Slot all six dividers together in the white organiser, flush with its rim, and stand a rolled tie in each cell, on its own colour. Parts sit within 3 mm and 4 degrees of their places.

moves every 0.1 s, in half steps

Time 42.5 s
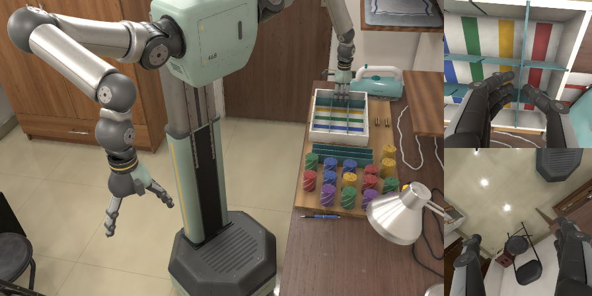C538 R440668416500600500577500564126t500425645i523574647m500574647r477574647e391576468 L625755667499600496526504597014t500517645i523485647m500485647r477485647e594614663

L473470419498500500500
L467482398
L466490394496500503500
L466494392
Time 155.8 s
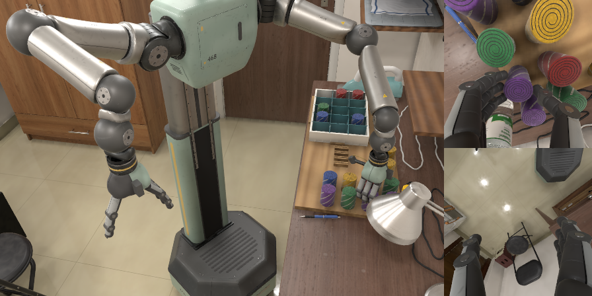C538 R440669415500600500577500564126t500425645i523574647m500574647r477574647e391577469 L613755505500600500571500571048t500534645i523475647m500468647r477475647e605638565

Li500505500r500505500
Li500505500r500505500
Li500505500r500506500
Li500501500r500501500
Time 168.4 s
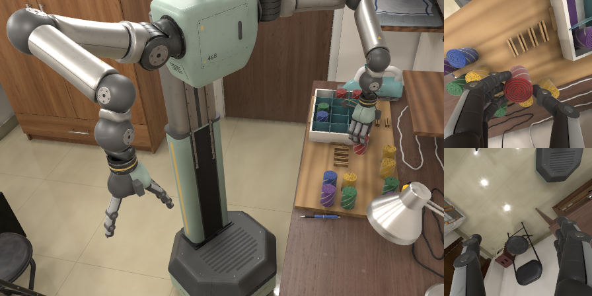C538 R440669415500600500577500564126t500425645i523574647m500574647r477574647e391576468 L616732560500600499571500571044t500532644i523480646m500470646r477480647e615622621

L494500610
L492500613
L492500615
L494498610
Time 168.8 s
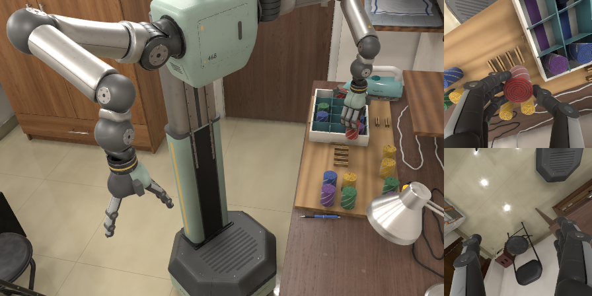C538 R440669416500600500577500564126t500425645i523574647m500574647r477574647e391576468 L614733584500600499571501571044t500532644i523480646m500470646r477480647e607621644

L493498608
L494500610502500500500
L493500608
L492498611e427488577
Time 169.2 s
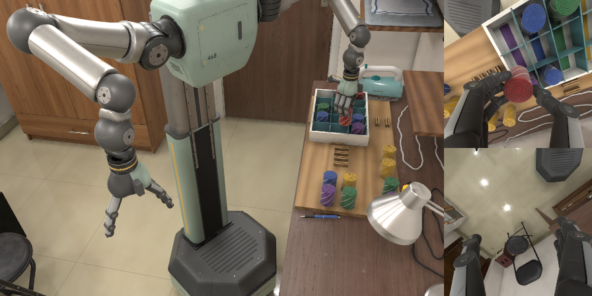C538 R440669416500600500577500564126t500425645i523574647m500574647r477574647e391576468 L613733608500600500571500571044t500532644i523480646m500470646r477480647e594618663

L492498611e421492576
L493498608e427488563
L492500611e429482550
L494500610e430480544
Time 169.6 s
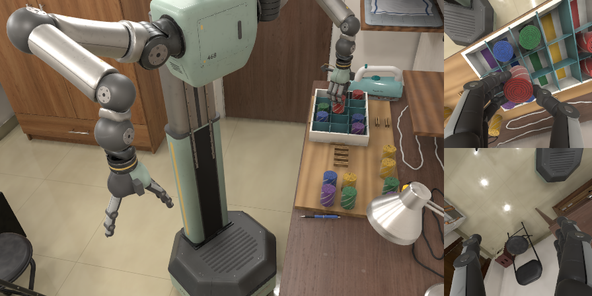C538 R440669416500600500577500564126t500425645i523574647m500574647r477574647e391576468 L612733632500600500571500571044t500532644i523480646m500470646r477480647e578616677

L494498610e435480537
L492498609e440478530
L492500611e443484526
L494500610
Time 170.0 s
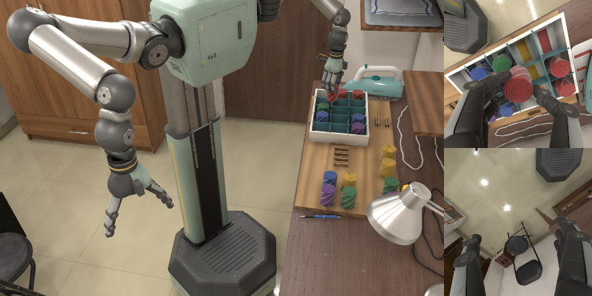C538 R440669416500600500577500564126t500425645i523574647m500574647r477574647e391576468 L611733656500600500571500571044t500532644i523480646m500470646r477480647e564612684

L493500608
L493508608
L492518601
L494526574e492514503
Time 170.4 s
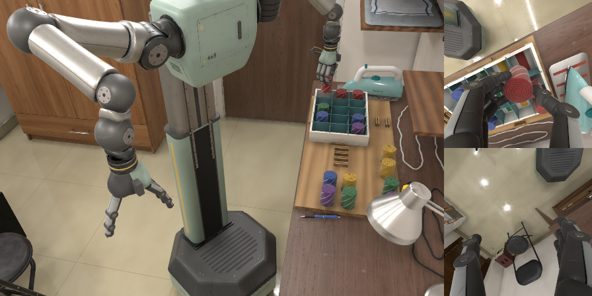C538 R440669416500600500577500564126t500425645i523574647m500574647r477574647e391576468 L609736678500600500570500571044t500532644i523480646m500470646r477480647e558609686

L497530541e498520502
L499518516e504512499
Le502502500
hold
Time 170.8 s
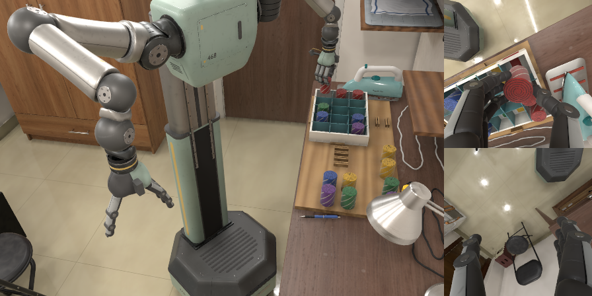C538 R440668416500600500577500564126t500425645i523574647m500574647r477574647e391576468 L609739682500600500571500571044t500532644i523480646m500470646r477480647e558612686

hold
L498500500
hold
L498502502
L498514500
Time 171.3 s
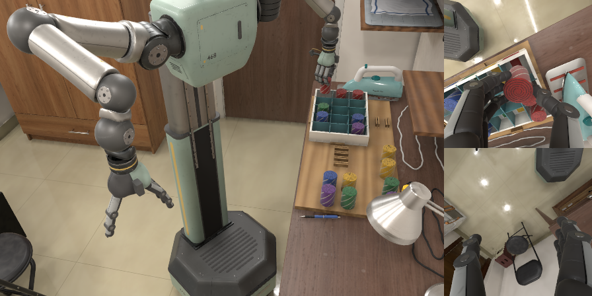C538 R440669416500600500577500564126t500425645i523574647m500574647r477574647e391576468 L609739682500600500570500571044t500532644i523480646m500470646r477480647e559612686

L498532500
L498550500
L500560500
L500550502
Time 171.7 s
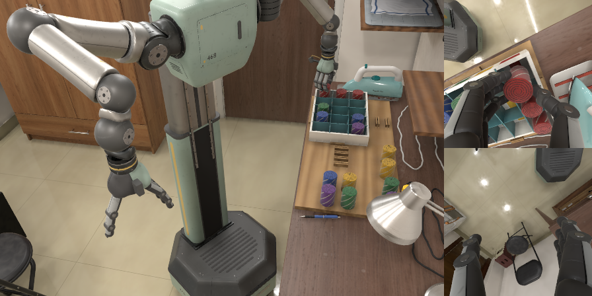C538 R440669416500600500577500564126t500425645i523574647m500574647r477574647e391576468 L609750681500600500571500571044t500532644i523480646m500470646r477480647e563618684

L500530502
L498514500
L496504501t500488498i500507498m500507499r500507498
Lt500496499i500502499m500502499r500503499
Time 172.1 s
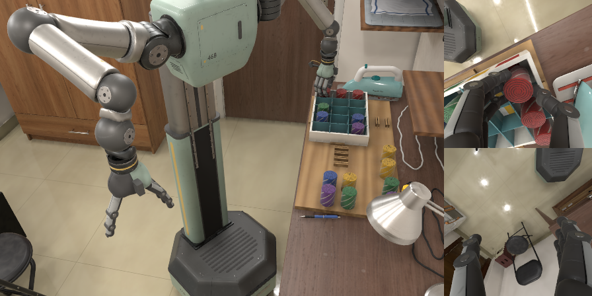C538 R440669416500600500577500564126t500425645i523574647m500574647r477574647e391576468 L609754682500600500570500571044t500532645i523480646m500470646r477480646e566620683

Lt500500499i500499500m500499500r500499500
Lt500500499
Lt500500499i500499500m500499500r500499500
L498500500t500501500i500499500m500499500r500499500
Lt500502500i500497500m500496500r500497500
Lt500507501i500490500m500493500r500490500
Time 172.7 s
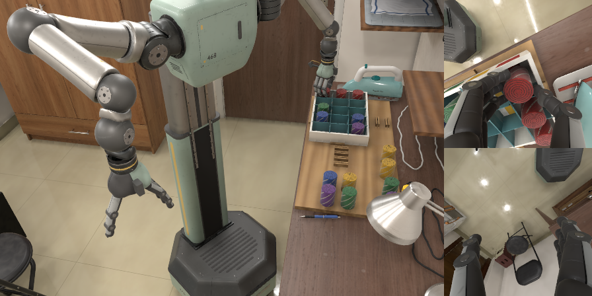C538 R440669416500600500577500564126t500425645i523574647m500574647r477574647e391576468 L609754681500600500570500571049t500535644i523478647m500468646r477478647e565620683

Lt500509501i500486500r500486500
Lt500506501i500487500r500488500
Lt500502500i500492500m500499500
Lt500499500i500497500m500501501
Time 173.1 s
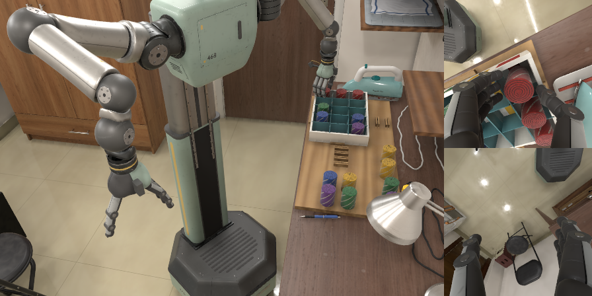C538 R440669416500600500577500564126t500425645i523574647m500574647r477574647e391576468 L609754681500600500570500571062t500541645i523465647m500462646r477465647e565620683

L500496500t500499500i500497500m500500501r500497500
L500480500t500499500i500498500
L499464494t500499500
L502460463500504500500e485482507
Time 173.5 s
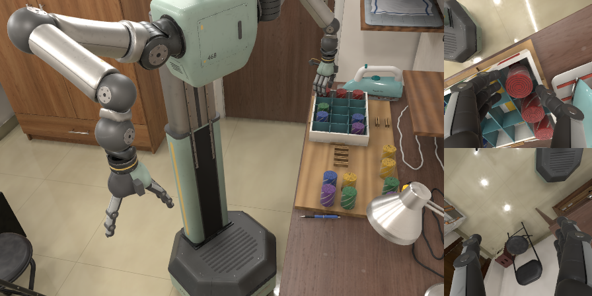C538 R440669416500600500577500564126t500425645i523574647m500574647r477574647e391576468 L609750681500600500570500571061t500541645i523463647m500462647r477463647e564618684

L510466425500508500500
L515478404500508500500
L516492398500508500500
L517498394500510500500e543514479
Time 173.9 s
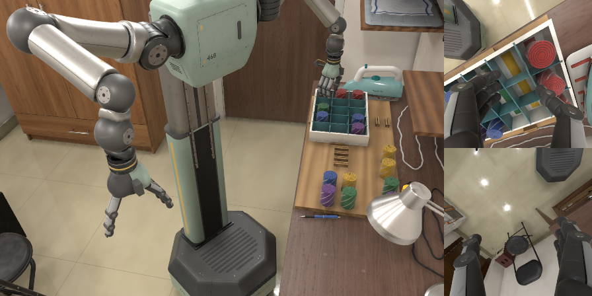C538 R440669416500600500577500564126t500425645i523574647m500574647r477574647e391576468 L612745662500600500575500567061t500540645i523462647m500462647r477462647e568617683

L515500396500510500500e545518476
L515502396498510500500
L516500398498510500500e566502459
L516498398500510500500e578490447
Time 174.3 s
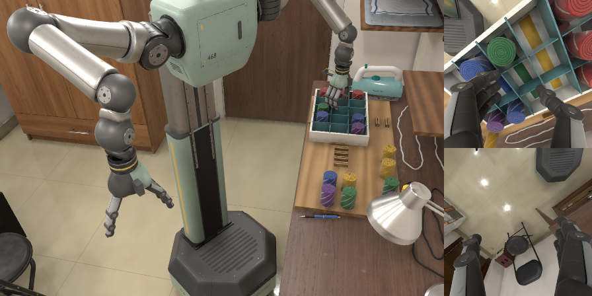C538 R440669416500600500577500564126t500425645i523574647m500574647r477574647e391576468 L616746639500600500579500561060t500540645i523462647m500462647r477462647e580619676

L513500396500510500500e577498439
L513502396500510500500
L515500394498510500500
L515500396498510500500
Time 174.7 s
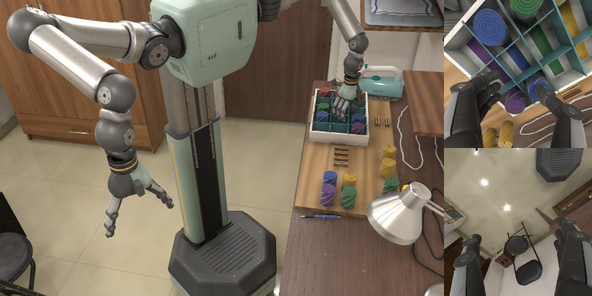C538 R440669415500600500577500564126t500425645i523574647m500574647r477574647e391576468 L619746616500600500584500554060t500540645i523462647m500462647r477462647e595620662

L515500396500508500500
L513500396500508500500
L515500396500510500500
L515498396500510500500
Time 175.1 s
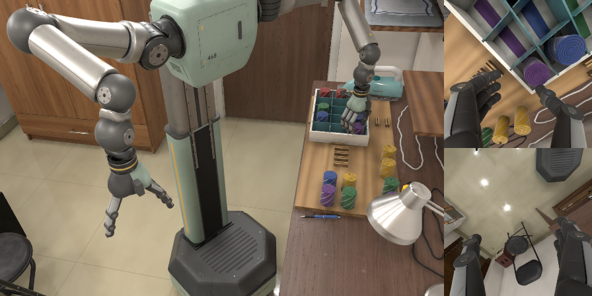C538 R440669416500600500577500564126t500425645i523574647m500574647r477574647e391576468 L623747593500600500587500548060t500540645i523462647m500462647r477462647e607623645

L514498398500510498500
L514500398500510498500e535508405
L516500398500510500500e530508400
L517498394498510500500e524510399
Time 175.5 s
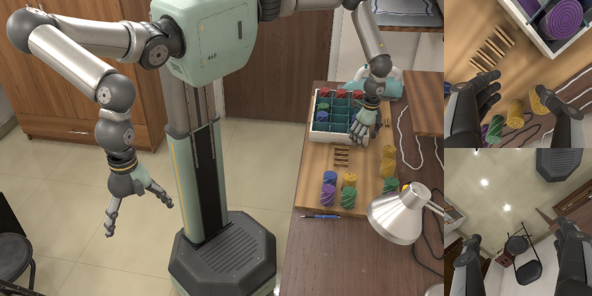C538 R440669416500600500577500564126t500425645i523574647m500574647r477574647e391576468 L627747570500600500591500542060t500540645i523462647m500462647r477462647e614625625

L514500398498508500500e517508404
L516498398500510500500e510510401
L516498398500510500500e504514398
L514500398500510500500e497514395
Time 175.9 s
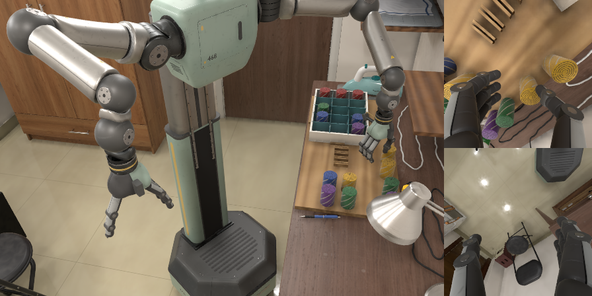C538 R440669415500600500577500564126t500425645i523574647m500574647r477574647e391576468 L630747547500600500594500535060t500540645i523462647m500462647r477462647e617627604

L514500398500510498500
L514500400500510498500
L515500404500508500500
L510498425498506500500
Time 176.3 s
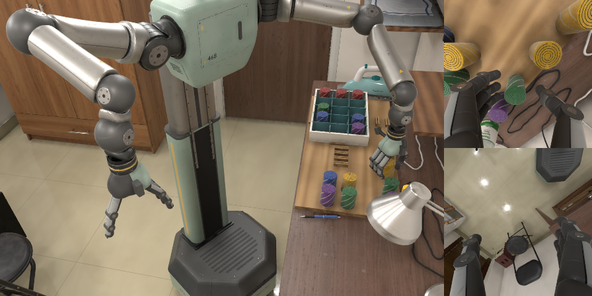C538 R440669415500600500577500564126t500425645i523574647m500574647r477574647e391576468 L633747525500600500596500528060t500540645i523462647m500462647r477462647e613631582

L506498450498504498500
L504498477
hold
hold
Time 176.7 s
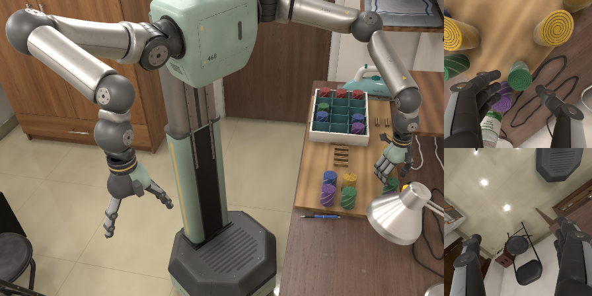C538 R440669415500600500577500564126t500425645i523574647m500574647r477574647e390577468 L634747518500600500596500527060t500540645i523462647m500462647r477462647e611632575

hold
hold
hold
hold
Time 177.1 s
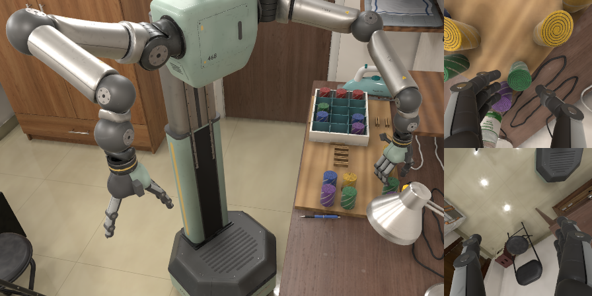C538 R440669415500600500577500564126t500425645i523574647m500574647r477574647e391576468 L634747518500600499596500527060t500540645i523462647m500462647r477462647e611632575

hold
L499498506
hold
L501498504
hold
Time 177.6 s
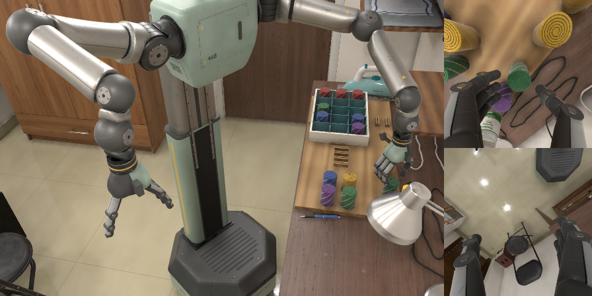C538 R440669415500600500577500564126t500425645i523574647m500574647r477574647e390576468 L634747518500600499596500527060t500540645i523462647m500462647r477462647e611632576

hold
L501514504500502500500
L501528506
L501534506
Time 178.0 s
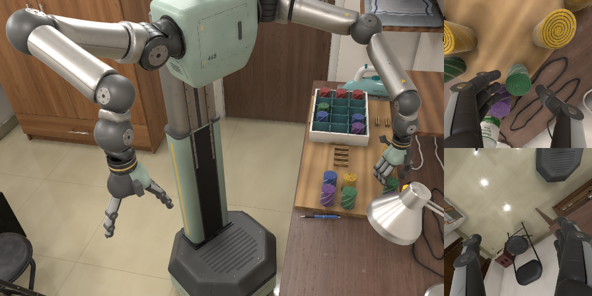C538 R440669415500600500577500564126t500425645i523574647m500574647r477574647e391576468 L635751519500600500597500526060t500540645i523462647m500462647r477462647e610634575

L500530502
L500518502500500500500
L498508502
hold
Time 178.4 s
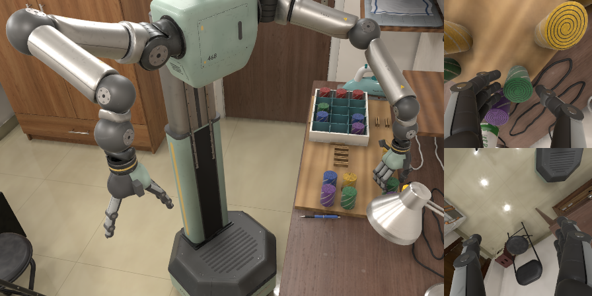C538 R440669415500600500577500564126t500425645i523574647m500574647r477574647e391576468 L635755518500600500597500526060t500540645i523462647m500462647r477462647e609637573

hold
Lt500498500i500502500m500502500r500502500
Lt500495500i500505500m500505500r500505500
hold
Lt500495500i500505500m500505500r500505500
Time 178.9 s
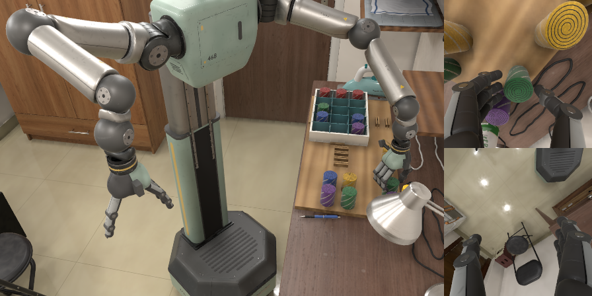C538 R440669415500600500577500564126t500425645i523574647m500574647r477574647e391576468 L635755518500600500597500526054t500537645i523466647m500465647r477466647e609637573

Lt500495500i500505500m500506500r500505500
Lt500495500i500505500m500506500r500505500
Lt500495500i500505500m500506500r500505500
Lt500500499i500505500m500501500r500505500
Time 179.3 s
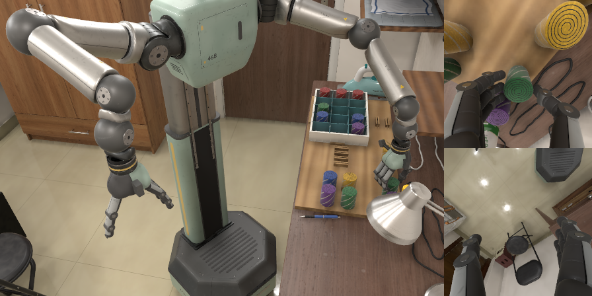C538 R440669415500600500577500564126t500425645i523574647m500574647r477574647e391576468 L635755518500600500597500526046t500534645i523471647m500469647r477471647e609637573

Li500505500r500505500
Li500505500m500501499r500505500
Li500505500r500505500
Li500505500r500505500
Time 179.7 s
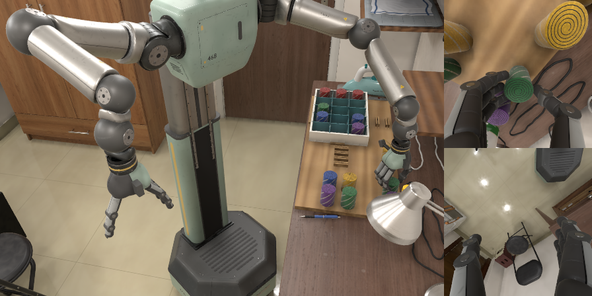C538 R440669415500600500577500564126t500425645i523574647m500574647r477574647e391576468 L635755518500600500597500526048t500535645i523477647m500469647r477477647e609637573

Lt500500501i500505500r500505500
Li500505500r500505500
Li500505500r500505500
Lt500499500i500501500r500501500
Lt500492499i500503499m500503500r500502499
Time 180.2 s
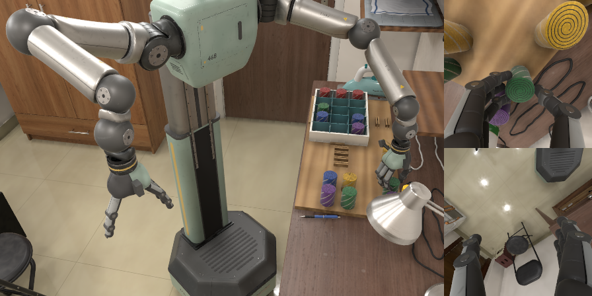C538 R440669415500600500577500564126t500425645i523574647m500574647r477574647e391576468 L635755518500600500597500526048t500536645i523481647m500470647r477481647e609637573

Lt500485497i500505498m500507499r500505498
L501496504t500481495i500508497m500509498r500508497
L501478504t500483496
L500454502t500483496i500510497m500510498r500510497
L499424504
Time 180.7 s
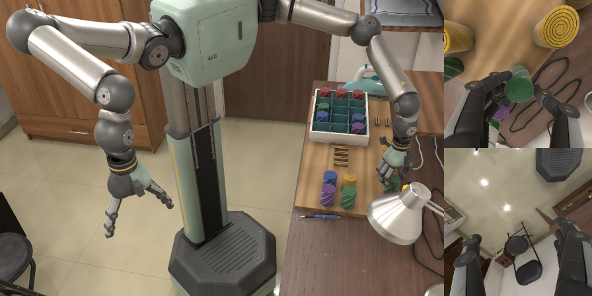C538 R440669415500600500577500564126t500425645i523574647m500574647r477574647e391576468 L635750518500600500597500526044t500533645i523481647m500471647r477481647e610634575

L498404514e521436531
L499410545500502500500
L500434577
L502460599500504502500
